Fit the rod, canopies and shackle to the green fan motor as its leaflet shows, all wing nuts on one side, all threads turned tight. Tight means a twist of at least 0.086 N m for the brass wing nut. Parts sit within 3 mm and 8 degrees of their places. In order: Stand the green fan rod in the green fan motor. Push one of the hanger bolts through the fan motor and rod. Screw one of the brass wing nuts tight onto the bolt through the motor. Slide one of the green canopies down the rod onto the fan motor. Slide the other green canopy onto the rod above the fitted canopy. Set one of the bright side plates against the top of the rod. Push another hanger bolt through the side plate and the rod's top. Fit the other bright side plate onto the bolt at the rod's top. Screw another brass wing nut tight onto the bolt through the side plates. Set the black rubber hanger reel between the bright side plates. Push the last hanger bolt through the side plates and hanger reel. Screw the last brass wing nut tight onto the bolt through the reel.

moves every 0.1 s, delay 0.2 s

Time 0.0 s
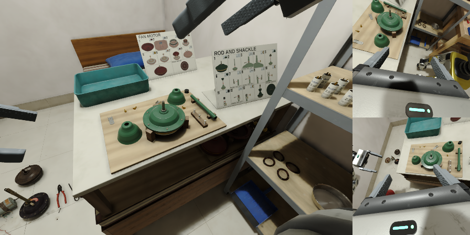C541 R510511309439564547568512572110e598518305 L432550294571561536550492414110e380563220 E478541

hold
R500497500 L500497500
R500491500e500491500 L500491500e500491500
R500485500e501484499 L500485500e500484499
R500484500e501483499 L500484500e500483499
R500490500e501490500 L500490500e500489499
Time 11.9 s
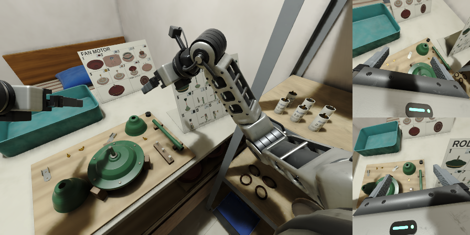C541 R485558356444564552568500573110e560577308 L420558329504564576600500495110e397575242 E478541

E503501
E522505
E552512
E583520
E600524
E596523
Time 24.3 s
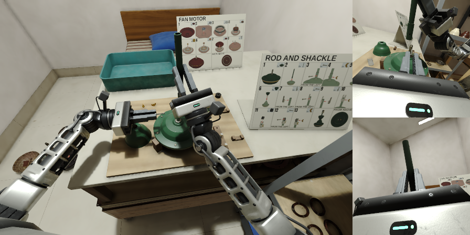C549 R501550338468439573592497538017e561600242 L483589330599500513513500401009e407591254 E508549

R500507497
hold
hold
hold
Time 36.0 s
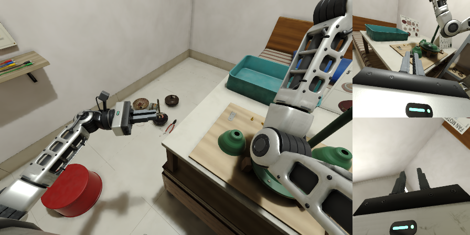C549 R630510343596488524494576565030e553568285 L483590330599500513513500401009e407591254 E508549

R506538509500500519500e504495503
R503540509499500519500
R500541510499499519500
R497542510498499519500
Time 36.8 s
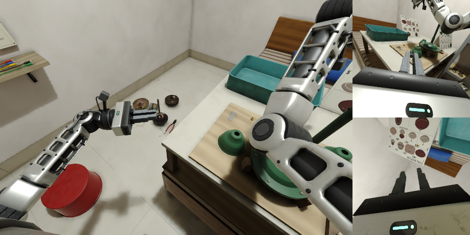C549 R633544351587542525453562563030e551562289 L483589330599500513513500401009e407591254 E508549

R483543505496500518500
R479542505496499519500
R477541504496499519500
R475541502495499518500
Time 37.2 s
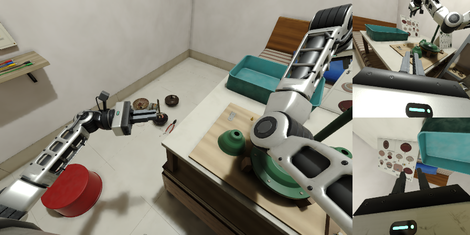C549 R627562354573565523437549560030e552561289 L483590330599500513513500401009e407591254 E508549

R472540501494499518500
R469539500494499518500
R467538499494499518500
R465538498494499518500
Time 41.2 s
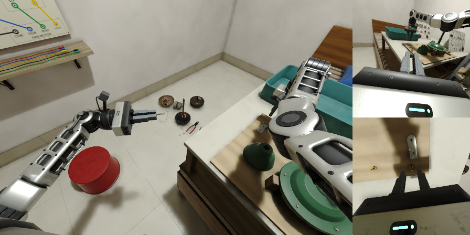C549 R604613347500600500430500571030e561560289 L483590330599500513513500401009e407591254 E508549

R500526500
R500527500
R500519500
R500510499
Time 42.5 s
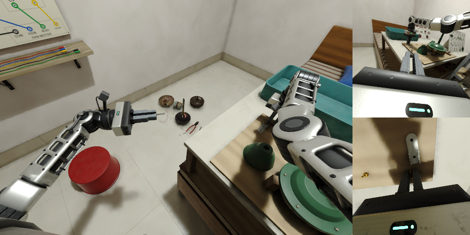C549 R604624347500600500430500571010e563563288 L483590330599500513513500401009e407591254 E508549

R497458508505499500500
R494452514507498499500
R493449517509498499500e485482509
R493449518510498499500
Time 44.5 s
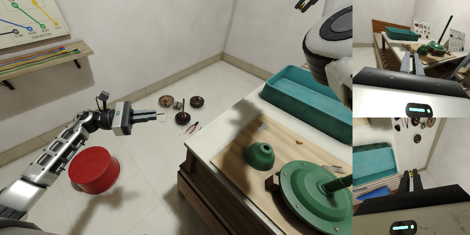C549 R592526378504583556422467553010e557520296 L483589330599500513513500401009e407591254 E508549

hold
hold
B500500497
B500500489
R500500500 B500500478
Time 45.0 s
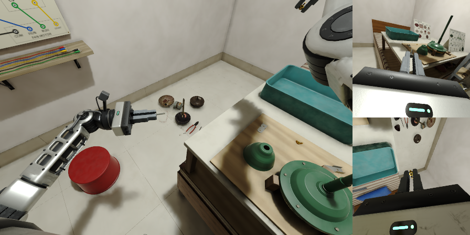C549 R592527378504583556422467553010e557520296 L483590330599500513513500401009e407591254 E508549

R501500500 L501500500 B500500466
B500500455
R502500499 L501500500 B500500445
L501500500 B500500437
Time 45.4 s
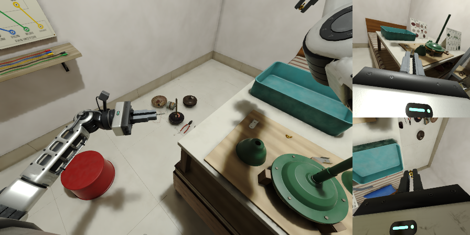C549 R592527378504583556422467553010e555520297 L483590330599500513513500401009e406591252 E508549

R501500499 B500500430
B500500425
B500500422
B500500422
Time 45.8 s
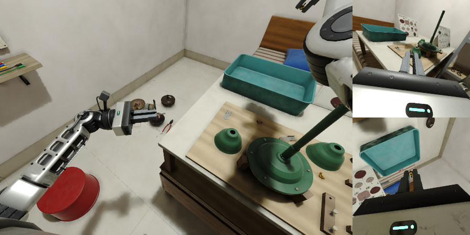C549 R592527378503583556422467553010e557520296 L484590330599500513513500401009e407591254 E508549

Re496498499 B500500423
R500500500 L500500500 B500500425
B500500429
B500500435
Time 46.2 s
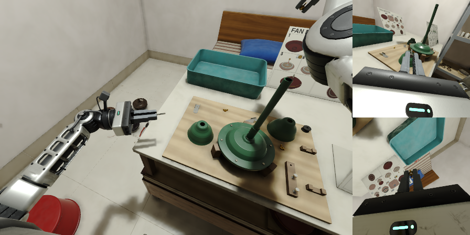C549 R592527378503583556422467553010e554520298 L484590330599500513513500401009e406591251 E508549

B500500443
B500500453
B500500464
R498500501 L499500500 B500500475
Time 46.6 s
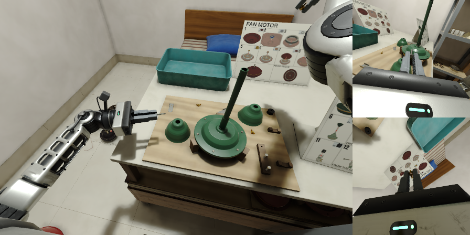C549 R592527378503583556422467553010e555519297 L484590330599500513513500401009e406591253 E508549

B500500486
R498500501 L498500500
hold
hold
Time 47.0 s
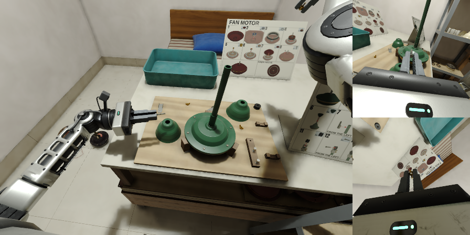C549 R592527378503583556422467553010e556519296 L484590330599500513513500401009e407591254 E508549

hold
hold
L516502500505504500500
L533505500511507500500
L541506500513509500500
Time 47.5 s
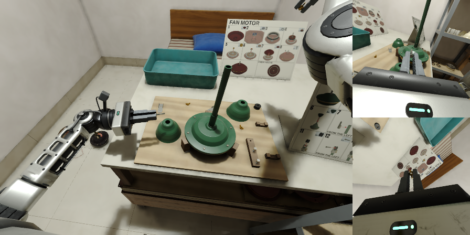C549 R592527378504583556422467553010e556519296 L483590330599500513513500401009e407591254 E508549

L540506499513509501500
L539506499513509501500
L538506499512508500500
L537506499510507500500
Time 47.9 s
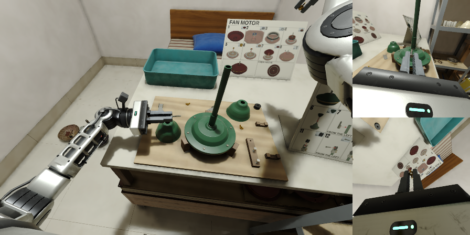C549 R592527378504583556422467553010e556519296 L499592330600499501501517401009e417593262 E508549

L534505499509506501500
L527502499506504500500
L520501499
L511500499
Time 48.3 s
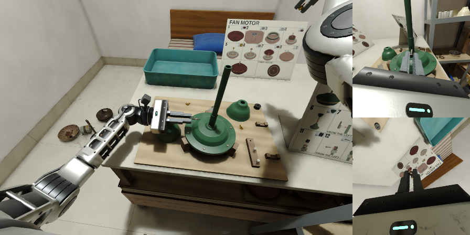C549 R592527378504583556422467553010e556519296 L515595329599500489490532406009e428594270 E508549

hold
hold
hold
hold
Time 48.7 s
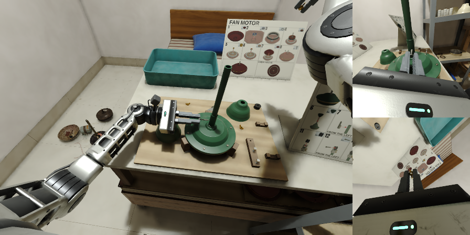C549 R592527378503583556422467553010e556519296 L520595329599500488489534407009e432594272 E508549

R511499502506505497500
R522498503511509495500
R526499504513511494500
R526498504514511493500
R526498503514511493500
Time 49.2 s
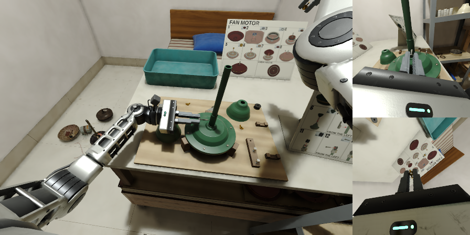C549 R596527379510578562424466556010e554523296 L520595329599500488489534407009e432594272 E508549

R526497503514511493500
R527497501514511493500
R526497499513511493500e503526498
R525495497513511492500e506530496
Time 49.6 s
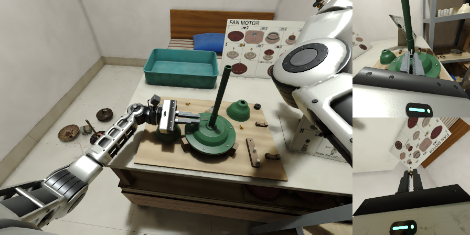C549 R609525381531559574431460560010e551534296 L520595329599500488489534407009e432594272 E508549

R525494495513511491500e507528496
R524493492513510490500e503526495
R523492489512510490500
R523490485511510490500 L500500500
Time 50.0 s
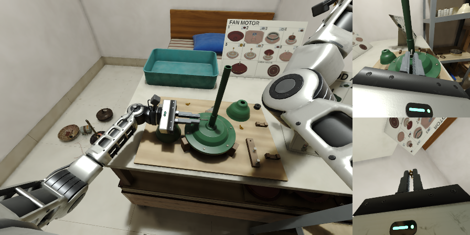C549 R620523379549540577436456563010e553546294 L520595329599500488489534407009e432594272 E508549

R522489482511511489500
R521488480510511488500
R520487478509510487500
R519486475509510487500
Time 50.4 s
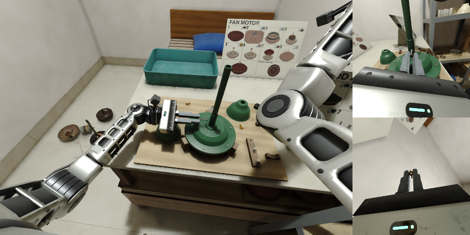C549 R628519373564521574438455565010e553552293 L520594329599500488489534407009e432594272 E508549

R517486474509510486500
R514485474508510486500
R513485473507510486500
R510485473507509485500
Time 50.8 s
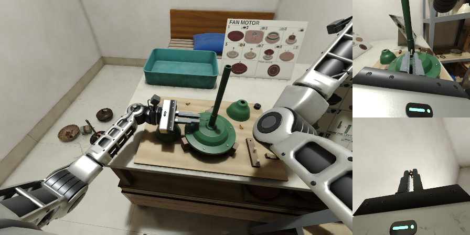C549 R637513361577494564440459569010e553562288 L520594329599500488489534407009e432594272 E508549

R507484473506509485500
R504484473505509484500
R501484473505508484500
R498483473504508484500
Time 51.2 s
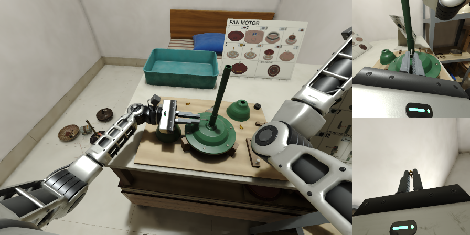C549 R640507351581474553441465573010e553567286 L520594329599500488489534407009e432594272 E508549

R496482473503508483500
R494483474503508483500
R492483475503508483500
R488483476502507483500
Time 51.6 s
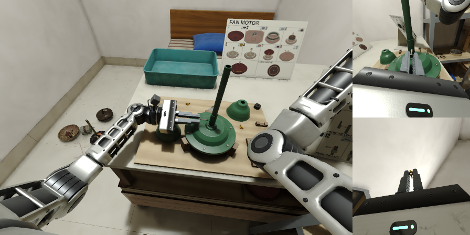C549 R640499340577452541443475578010e552571283 L520594329599500488489534407009e432594272 E508549

R486484477501507483500
R486486478500507483500e497504497
R485486479500507482500e507513492
R483488481500507482500e512518489
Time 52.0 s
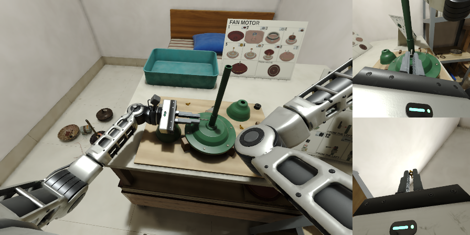C549 R635492329566432532447487584010e543567285 L520594329599500488489534407009e432594272 E508549

R481489483500506482500
R479491486499506482500
R478492488498506482500
R477493489498506483500
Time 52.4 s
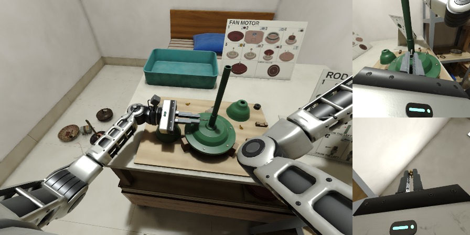C549 R628487321549417527454501589010e547574281 L520595329599500488489534407009e432594272 E508549

R478494491498505484500
R486496494498503489500
hold
hold
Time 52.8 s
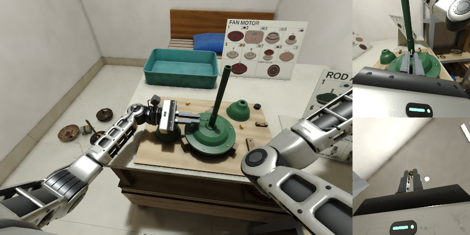C549 R618484316529408526463514592010e549578277 L520595329599500488489534407009e432594271 E508549

hold
R489499498499502493500
R478498495498505486500
R473499495497506483500
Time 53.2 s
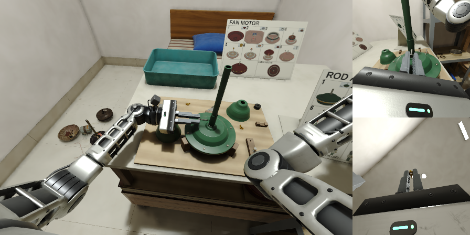C549 R617484316526407527465517592010e551579277 L520595329599500488489534407009e432594271 E508549

R473500496496505482500
R474502497495505482500
R474503497495505482500
R474505498495505482500e511508490
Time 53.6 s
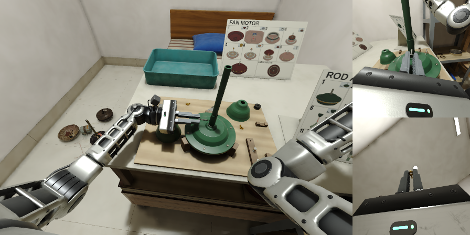C549 R605484314503405531479529593010e556584271 L520595329599500488489534407009e432594271 E508549

R475506499496504483500e511507491
R477509501495504483500e513507489
R477511501495504482500
R478512502494504482500
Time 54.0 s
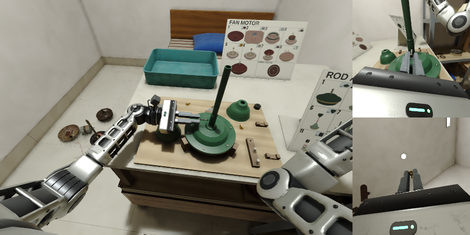C549 R595486313484408537492539592010e559587268 L520595329599500488489534407009e432594271 E508549

R479514503494504483500
R480516503494504483500
R480517504494504483500
R481518504494504483500
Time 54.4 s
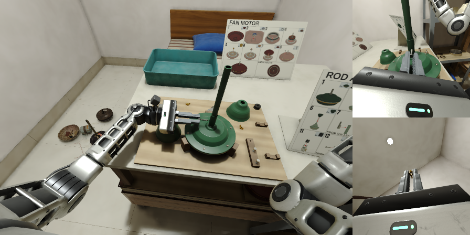C549 R586491314464419546509546588010e566590262 L520595329599500488489534407009e432594271 E508549

R481520505494504483500
R483521505494504483500
R484523506493504483500e514502489
R486524505493503483500
